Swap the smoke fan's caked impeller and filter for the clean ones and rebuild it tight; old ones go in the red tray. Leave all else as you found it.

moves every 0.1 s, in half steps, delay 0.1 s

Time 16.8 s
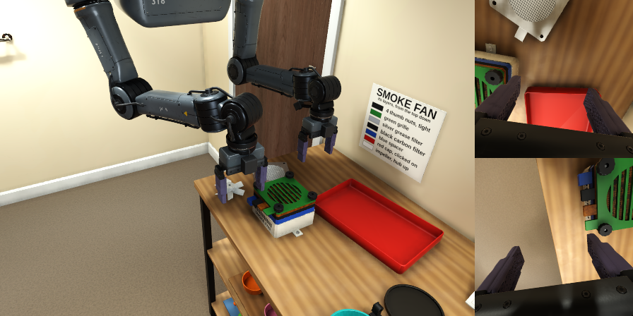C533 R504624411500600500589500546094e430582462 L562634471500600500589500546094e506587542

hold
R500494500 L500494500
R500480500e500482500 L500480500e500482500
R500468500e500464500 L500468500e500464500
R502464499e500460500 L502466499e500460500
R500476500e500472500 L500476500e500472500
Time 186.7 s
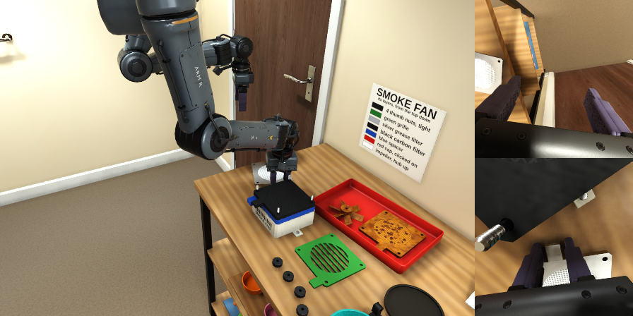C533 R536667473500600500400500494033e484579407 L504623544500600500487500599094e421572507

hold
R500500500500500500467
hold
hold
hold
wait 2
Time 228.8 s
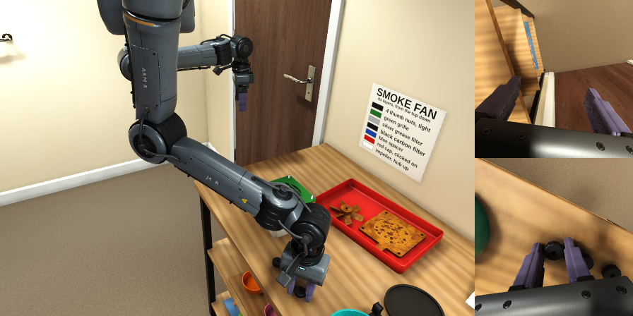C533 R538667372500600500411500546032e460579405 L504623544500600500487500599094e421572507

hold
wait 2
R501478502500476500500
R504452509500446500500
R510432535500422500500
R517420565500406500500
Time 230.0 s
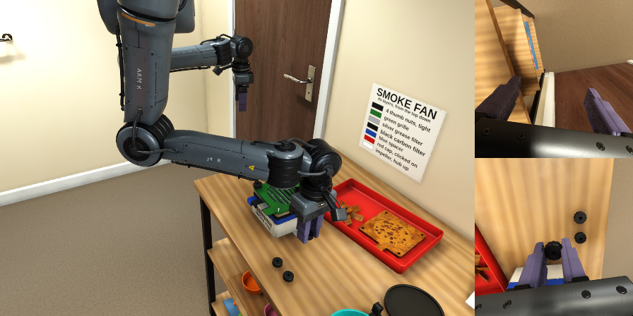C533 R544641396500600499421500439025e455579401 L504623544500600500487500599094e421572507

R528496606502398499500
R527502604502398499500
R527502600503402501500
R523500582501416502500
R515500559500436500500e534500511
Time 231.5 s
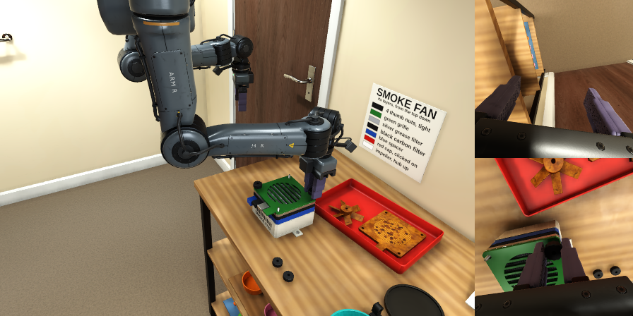C533 R554641432500600500544500410025e474580402 L504623544500600500487500599094e421572507

R499506498500456500500
R500500500500484500500
hold
R500500500
R500502500500510500500
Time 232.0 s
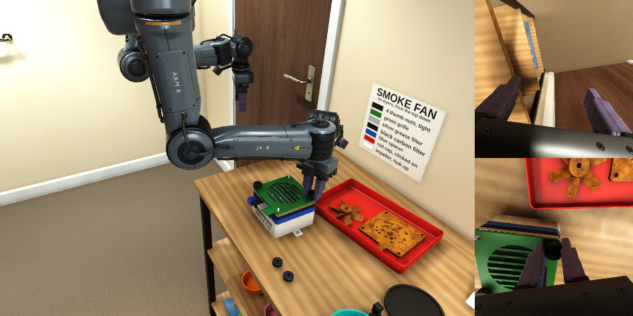C533 R554642432500600500571500429025e477580400 L504623544500600500487500599094e421572507

R500504500500550500500
R500506500500592500500
R501504502502612499500
R501502502499616498500
R501502502500616500500
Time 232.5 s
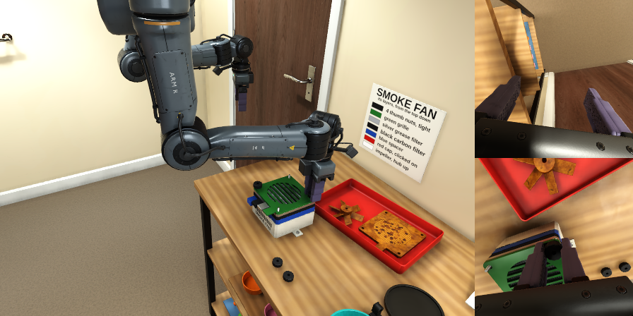C533 R554643432500600500520500402025e474580400 L504623544500600500487500599094e421572507

R501502502500616500500
R501502502500616500500
R501502502500616500500
R500502500499616498500
R500502500499614498500
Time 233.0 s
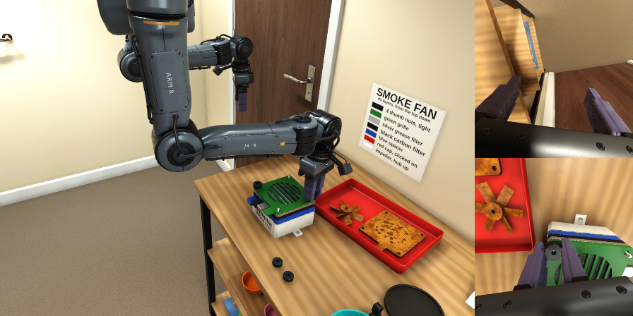C533 R554643432500600500421500439024e471580399 L504623544500600500487500599094e421572507

R501502502500616500500
R503502501502616499500
R502502499501614497500
R502502499500614500500
R502502499500616500500
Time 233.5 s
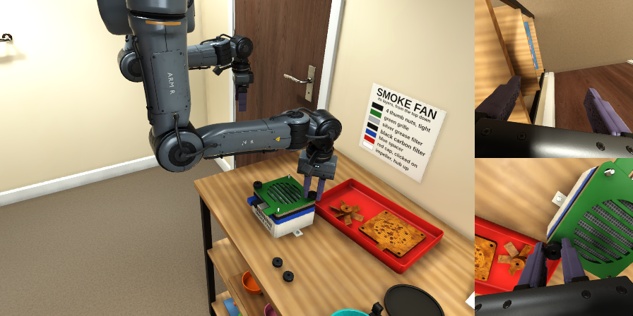C533 R554643432500600500410500543024e470580398 L504623544500600500487500599094e421572507

R502502499499616498500
R502502499499616498500
R502502499500616500500e521500517
R502502499500616500500
R502502499500616500500
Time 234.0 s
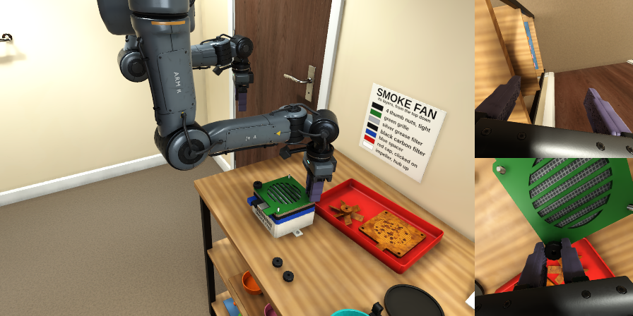C533 R554643432500600500498500600024e474580400 L504623544500600500487500599094e421572507

R502502499500616500500
R500502500500616500500
R500502500499616498500e509498514
R500502500500616500500e496500502
R500502500500616500500e496500502
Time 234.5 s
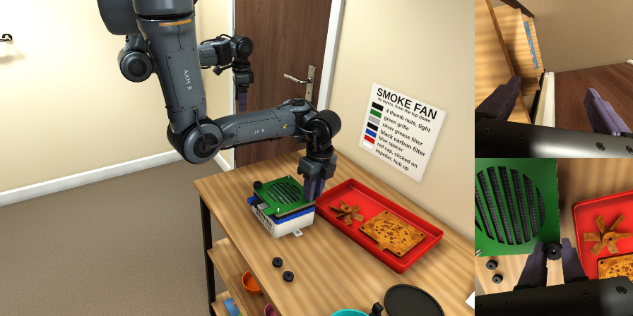C533 R554643432500600500589500546024e479580405 L504623544500600500487500599094e421572507

R500502500500616500500e498500501
R500502500499616498500e499500503
R500502500499616498500e499500503
R500502500500616500500e499500503
R500502500500616500510e498500501
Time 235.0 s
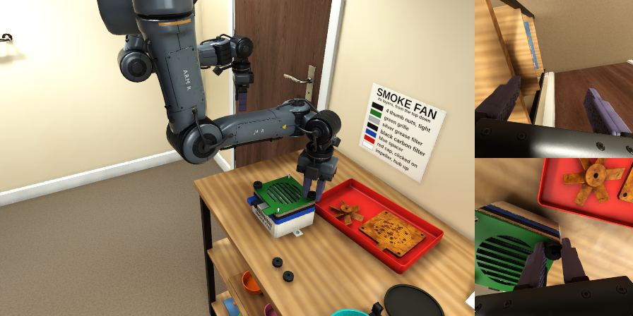C533 R554643432500600500581500441024e479580405 L504623544500600500487500599094e421572507

R500502500499616498509e499500503
R500502500499606498500e501500506
R500502500500566500500
R500502500500516500500
R503498501500454500500
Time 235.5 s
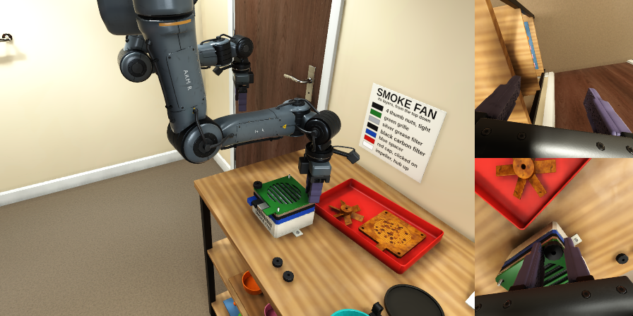C533 R553644432500600500499500400033e479580406 L504623544500600500487500599094e421572507

R502498499500406500500
R501500497500386500500
R498500501500384500500
R501498502500386500500
R500500500500386500500
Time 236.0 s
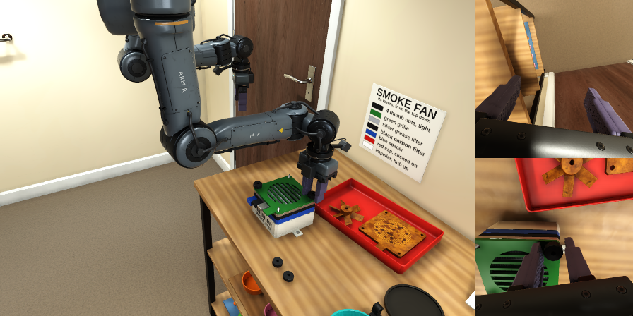C533 R554643432500600500571500430033e476580401 L504623544500600500487500599094e421572507

R500500500502384499500
R500500500502384499500
R500500500500384500500
R500500500500386500500
R500500500500386500500
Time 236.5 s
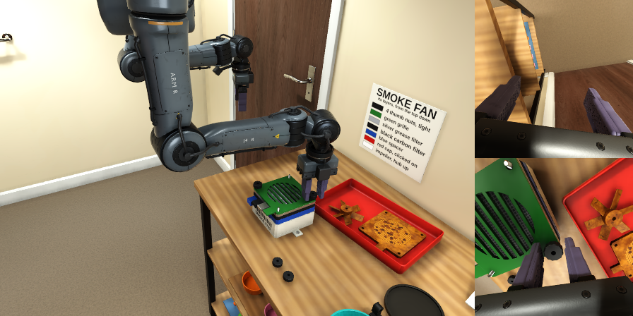C533 R554643432500600500595500533033e471580398 L504623544500600500487500599094e421572507

R500500500500384500500
R500500500500386500500
R500500500501386502500
R500500500501384502500
R501500502500384500500
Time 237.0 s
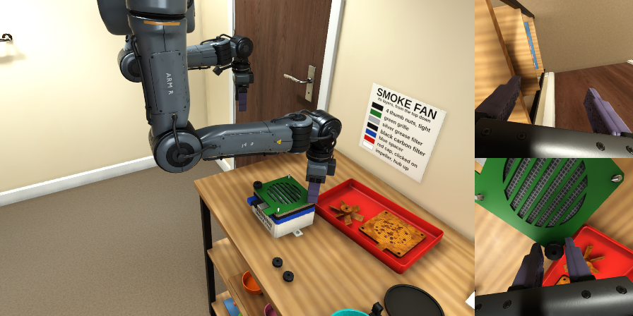C533 R554643432500600500514500599033e470580398 L504623544500600500487500599094e421572507

R500500500500386500500
R500500500500384500500
R500500500500384500500e524500504
R500500500500386500500
R500500500500384500500
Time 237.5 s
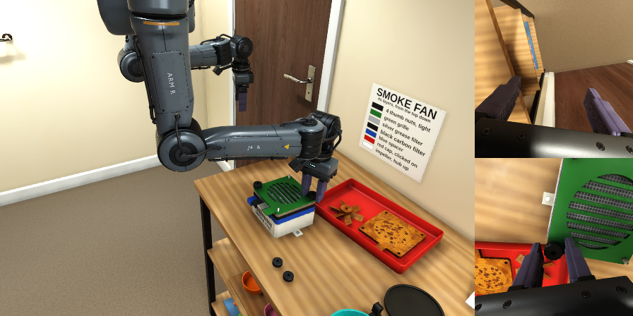C533 R554643432500600500417500556033e473580399 L504623544500600500487500599094e421572507

R498500501498384501500
R500500500498386501500
R502500499501386502500e523498502
R500500500501384502500e508498503
R498502501500384500500e503500501
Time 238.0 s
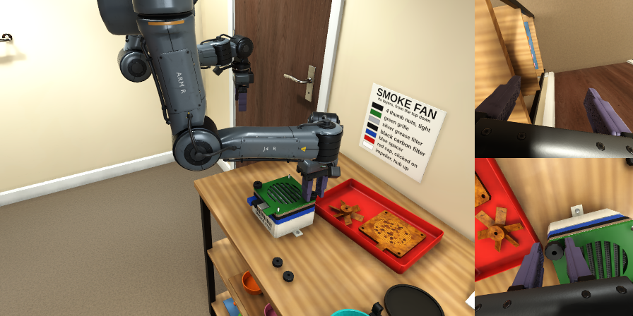C533 R554643432500600500408500461033e481580399 L504623544500600500487500599094e421572507

R498500501500384500500e500502500
R502498499500384500500e501500502
R501500502500384500500e498500501
R500500500500384500467e500500500
R500500500500384500500e500500500
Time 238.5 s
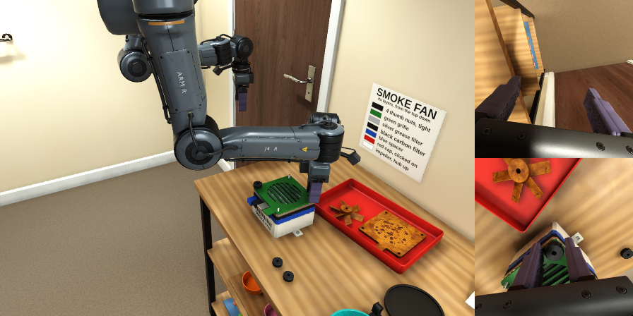C533 R554643432500600500504500400033e481580399 L504623544500600500487500599094e421572507

R500500500500392500500e502500499
R500500500500432500500
hold
hold
R500500500500500500500
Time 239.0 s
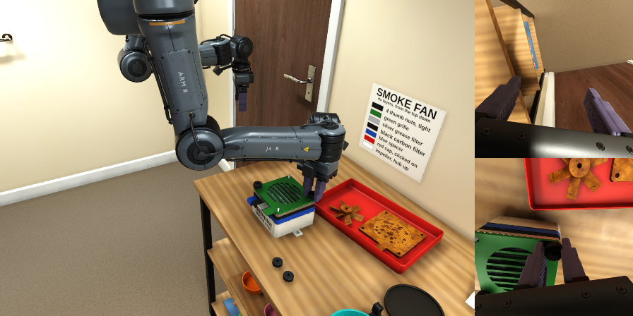C533 R554643432500600500571500429025e482580399 L504623544500600500487500599094e421572507

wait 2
R500500500500550500500
R500500500500598500500
R500500500500614500500
R500500500500618500500
R500500500500618500500
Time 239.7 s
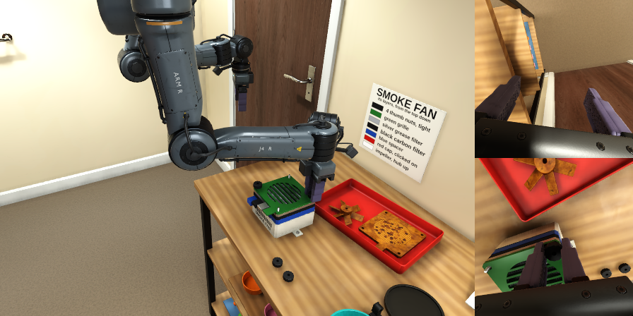C533 R554643432500600500520500402025e478580399 L504623544500600500487500599094e421572507

R498500501500618500500
R498500501500616500500
R498500501500616500500
R500500500500618500500
R501500502500618500500
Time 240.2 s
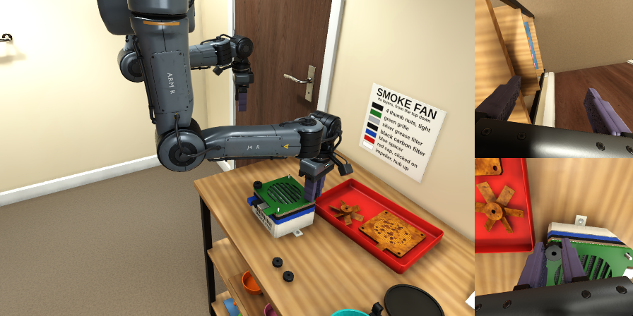C533 R554643432500600500421500438025e472580399 L504623544500600500487500599094e421572507

R501500502500616500500
R501500502500616500500
R501500502500616500500
R501500502500616500500
R501500502500616500500
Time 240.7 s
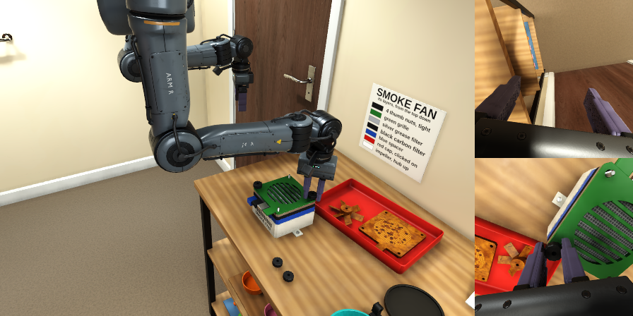C533 R554644432500600500410500543025e470580398 L504623544500600500487500599094e421572507

R503500501500616500500
R503500501500616500500
R503500501500614500500e519500511
R503500501499616498500
R502500499500616500500
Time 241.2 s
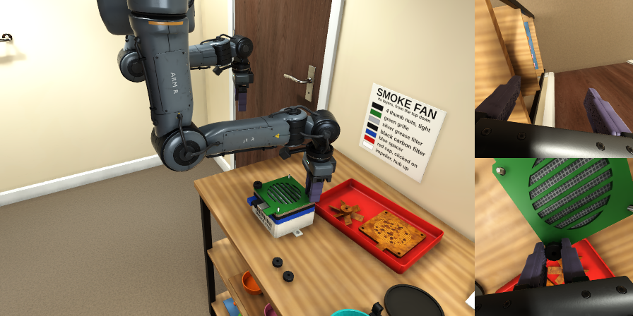C533 R553644432500600500498500600025e472580399 L504623544500600500487500599094e421572507

R502500499500616500500
R502500499500614500500
R502500499500616500500
R502500499500616500500e516498519
R502500499500616500500e507498510
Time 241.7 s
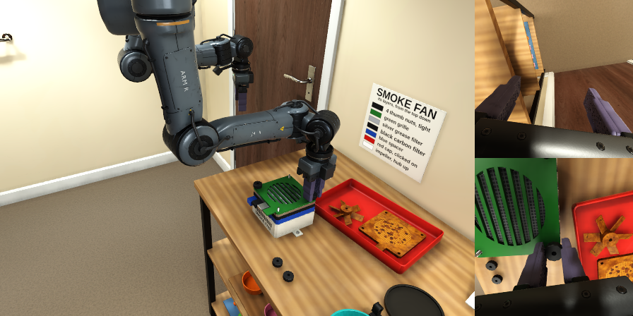C533 R554644432500600500583500556025e478580404 L504623545500600500487500599094e421572507

R501500497500616500500e501500502
R501500497500614500500e500500500
R499500498500616500500e500500500
R499500498500616500500e500500500
R499500498500616500510e499500498
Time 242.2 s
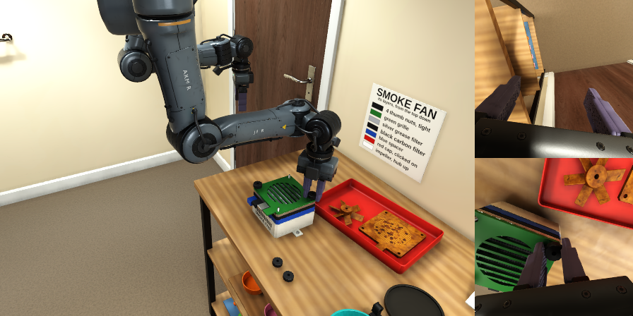C533 R554644432500600500587500451025e479580405 L504623545500600500487500599094e421572507

R499500498500616500508e499500498
R499500498500608500500e502500504
R499500498500566500500
R500500500500514500500
R501500502500454500500
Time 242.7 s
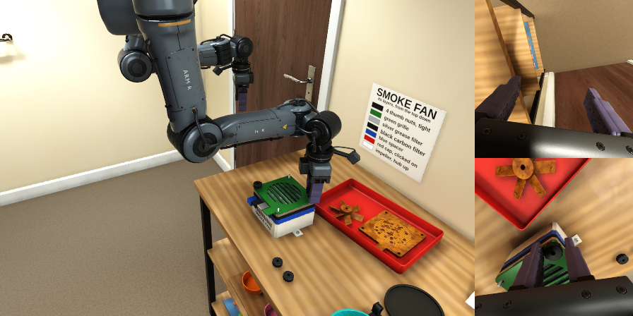C533 R554644432500600500500500400033e479580406 L504623544500600500487500599094e421572507

R500500500500406500500
R499500498500388500500
R500500500500384500500
R501500502500384500500
R500500500500384500500
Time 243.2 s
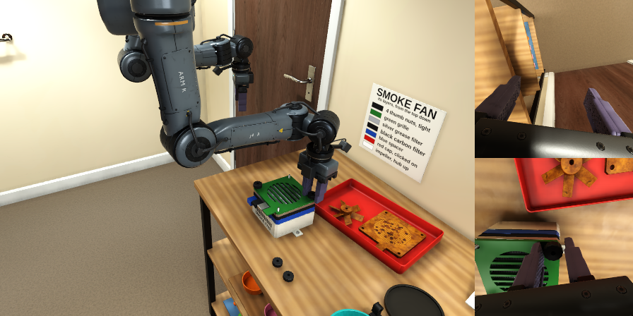C533 R554644432500600500571500430033e476580402 L504623544500600500487500599094e421572507

R500500500502386499500
R498500501502386499500
R498500501500384500500
R500500500500384500500
R500500500500386500500
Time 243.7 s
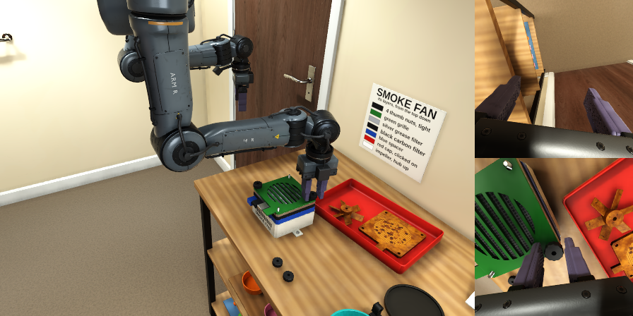C533 R554644432500600500595500532033e471581398 L504623544500600500487500599094e421572507

R500500500500386500500
R502500499500384500500
R501500502501384502500
R501500502501384502500
R500500500500384500500
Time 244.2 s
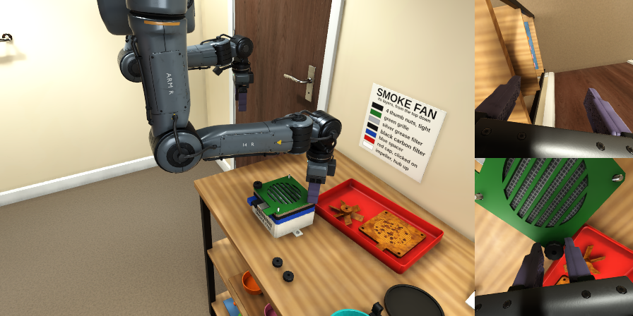C533 R554644432500600500514500599033e470580398 L504623544500600500487500599094e421572507

R500500500500386500500
R500500500500386500500
R501498502500384500500e522500505
R500500500500384500500
R500500500500386500500
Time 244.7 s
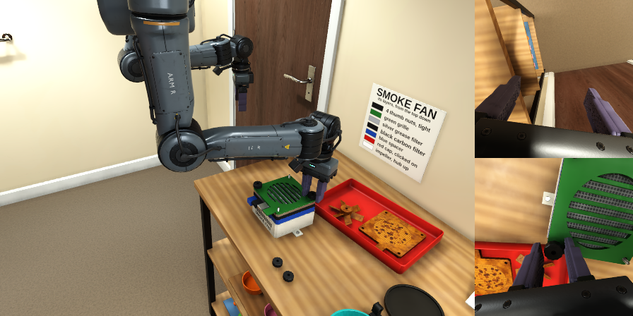C533 R554644432500600500417500556033e474581399 L504623544500600500487500599094e421572507

R497500499498386501500
R500500500498384501500
R502500499501384502500
R500500500501386502500e511498504
R498500501500386500500e496500502
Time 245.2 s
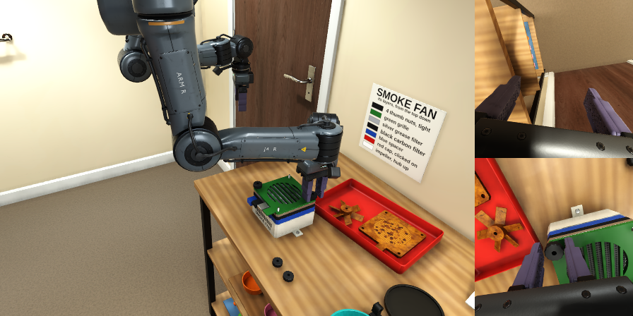C533 R554644432500600500413500451033e482580399 L504623544500600500487500599094e421572507

R496502502500384500500e496500502
R503500501500384500500e503500501
R501498502500384500500e500498500
R500500500500384500467e500500500
R499500498500384500500e500500500
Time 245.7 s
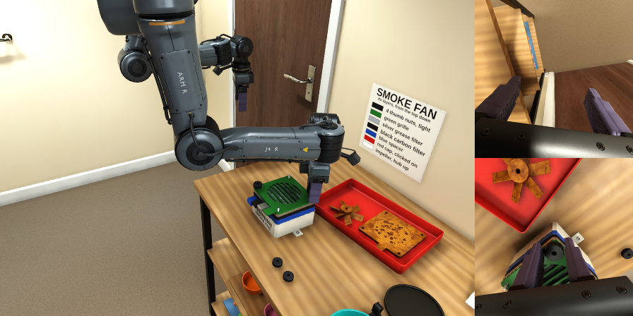C533 R554644432500600500504500400033e481580399 L504623544500600500487500599094e421572507

R502500499500392500500e502500499
R501500502500432500500
R500500500500476500500
hold
hold
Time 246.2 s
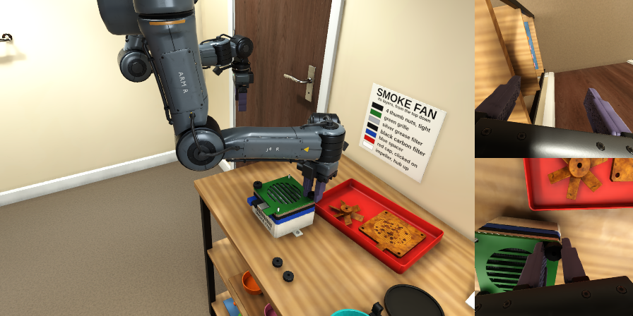C533 R554644432500600500571500429025e482580399 L504623544500600500487500599094e421572507

hold
hold
R500500500500546500500
R500500500500592500500
R500500500500608500500
R500500500500610500500
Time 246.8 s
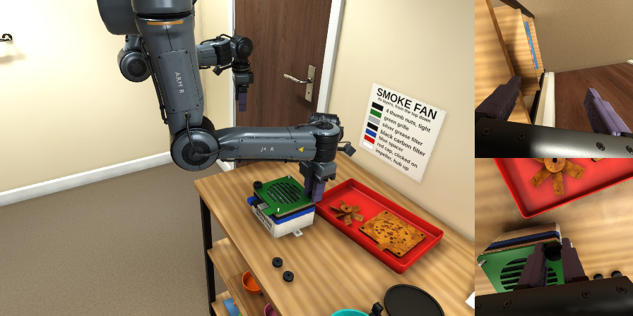C533 R554644432500600500534500406024e479580399 L504623544500600500487500599094e421572507

R500500500500612500500
R500500500500612500500
R498500501500610500500
R498500501500610500500
R498500501500608500500
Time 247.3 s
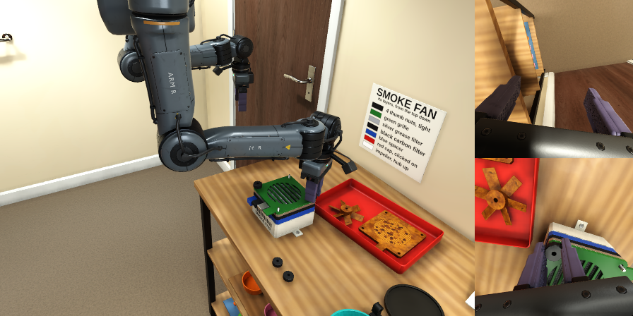C533 R554644432500600500443500418024e473580399 L504623544500600500487500599094e421572507

R501500502500608500500
R501500502500610500500
R501500502501610497500
R501500502499610498500
R501500502499608498500
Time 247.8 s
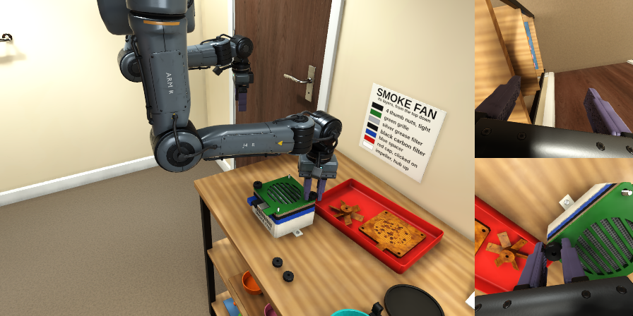C533 R554644432500600500402500518024e470580398 L504623544500600500487500599094e421572507

R501500502499608498500
R501500502499610498500
R503500501499610498500
R503500501499604498500
R503500501499578498500
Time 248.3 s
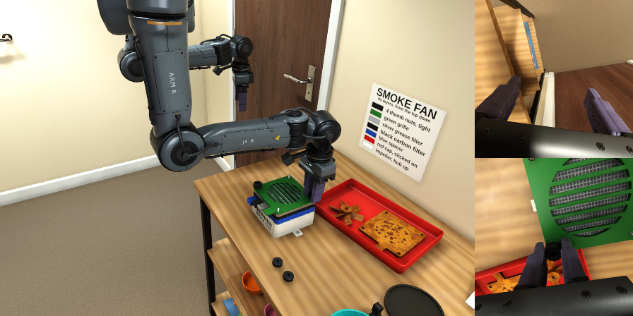C533 R553644432500600500466500594024e471580399 L504623544500600500487500599094e421572507

R503500501499550498500
R503500501499538498500
R502500499499536498500
R502500499500534500500e511500508
R502500499500540500500
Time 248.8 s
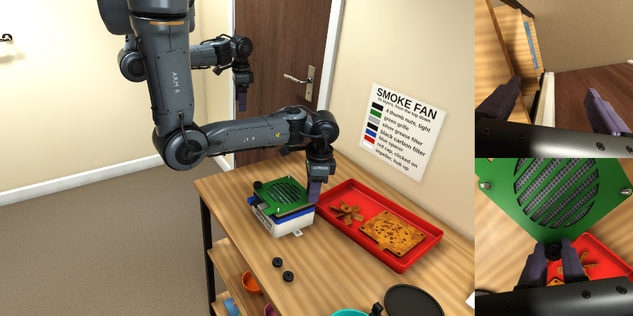C533 R553644432500600500512500599024e472580399 L504623544500600500487500599094e421572507

R502500499500566500500
R502500499500594500500
R502500499499606498500
R502500499499608498500
R502500499500610500500
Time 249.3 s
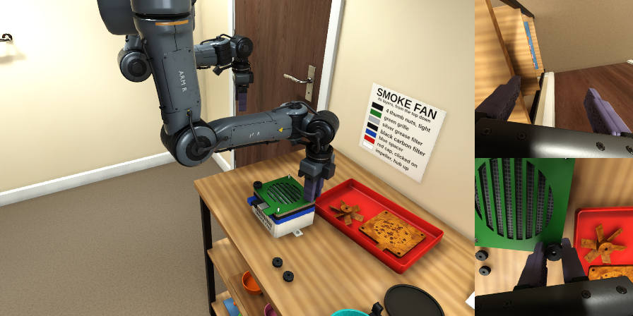C533 R554644432500600500578500562024e476580403 L504623545500600500487500599094e421572507

R502500499500606500500e511498515
R501500497500580500500
R499500498500470500500e500500500
hold
R500500500
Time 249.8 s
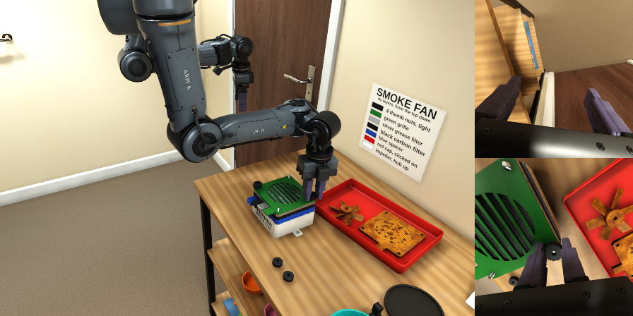C533 R554644432500600500596500528024e479580406 L504623544500600500487500599094e421572507

hold
hold
R500500500500514500500
R500500500500526500500e500500496
R500500500500522500500
hold
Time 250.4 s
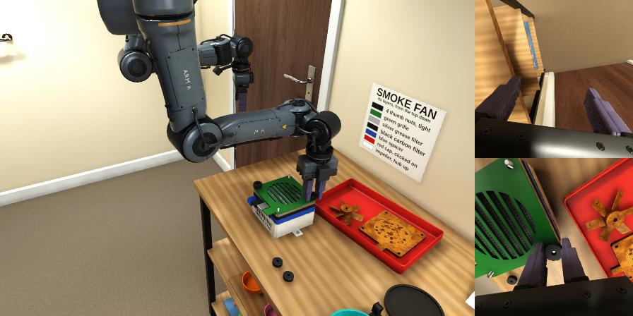C533 R554644432500600500598500521024e479580406 L504623544500600500487500599094e421572507

hold
hold
R500500500500530500500e499500498
R500500500500558500500
R500500500500560500500e501500502
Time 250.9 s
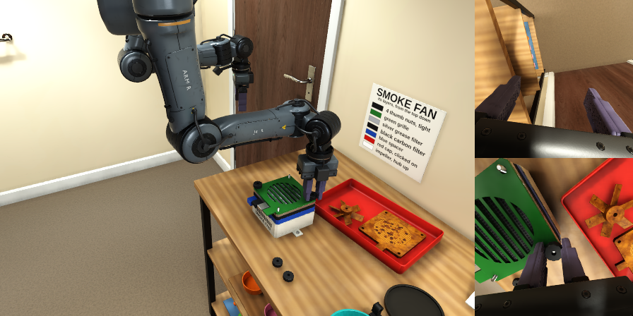C533 R554644432500600500600500509024e478580405 L504623544500600500487500599094e421572507

R500500500500548500512
R499500498500530500500
hold
hold
hold
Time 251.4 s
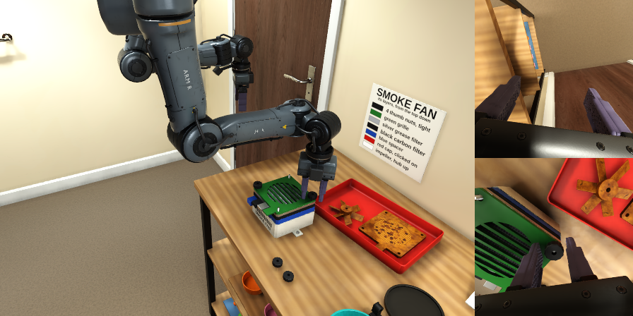C533 R554644432500600500597500475036e479580406 L504623544500600500487500599094e421572507

hold
R500486500500472500500
R500472500500440500500
R501478497500416500500
R498490496500400500500
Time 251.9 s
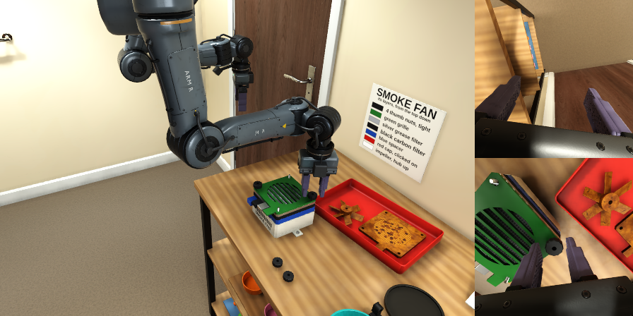C533 R554640432500600500600500504036e480580400 L504623544500600500487500599094e421572507

R488496479501392502500
R480498454501392502500
R472500427500392500500
R463502413502392499500
R460502406500392500500
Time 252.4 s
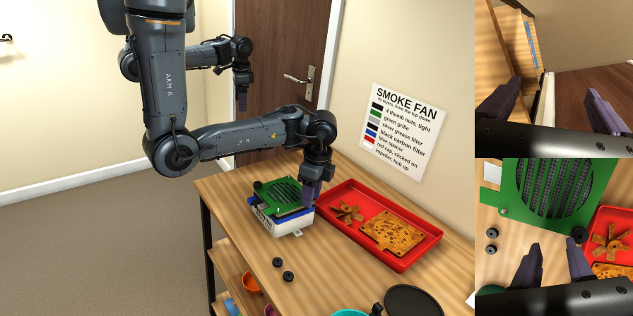C533 R549639420500600500548500588036e468580393 L504623544500600500487500599094e421572507

R460502406500392500500
R462508405500390500500
R460524406500390500500
R463550407500390500500
R464568415498394501500
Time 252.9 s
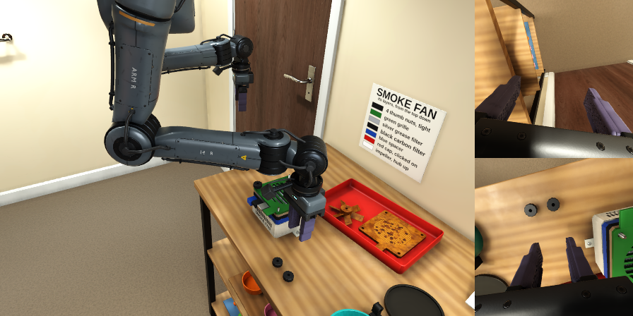C533 R538643394500600500449499586036e449577400 L504623544500600500487500599094e421572507

R474564441497410499500
R486548465499430498500
R495526485500460500500
hold
hold
